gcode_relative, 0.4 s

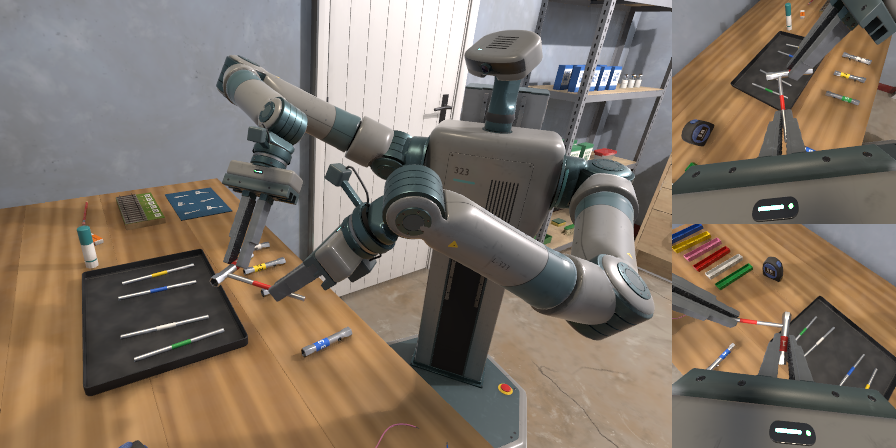R 616 -358 150, 62 0 -79, 0 -100 0, 14. L 651 -253 144, 0 -71 -70, -100 0 0, 7. Camera 1106 14 509, -84 -33 -43, -39 92 4

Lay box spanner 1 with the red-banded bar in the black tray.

T1 G91 G1 X0.0 Y-0.1 Z0.0 A0.0 B0.0 C0.0 S0.1
T2 G91 G1 X0.0 Y-5.6 Z-0.3 A0.0 B0.0 C0.0 S0.5
